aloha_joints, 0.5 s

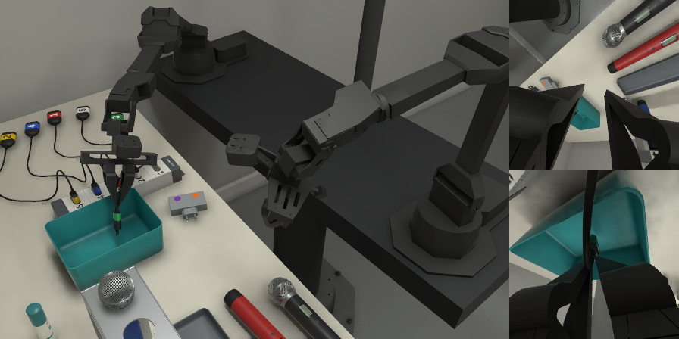R joints 44 57 34 1 55 -32, 562 16 102, 40 40 -82, -90 31 -29, 4. L joints 13 -5 106 17 66 -44, 411 332 210, 15 -31 -94, 80 60 -7, 26. Camera 800 783 812, -47 -60 -64, -78 62 0
[0.232, -0.079, 1.859, 0.295, 1.152, -0.773, 0.40, 0.767, 0.991, 0.595, 0.010, 0.954, -0.554, 0.07]

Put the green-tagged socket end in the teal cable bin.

[0.149, -0.155, 1.878, 0.253, 1.242, -0.718, 0.40, 0.768, 1.001, 0.629, 0.007, 0.919, -0.551, 0.37]
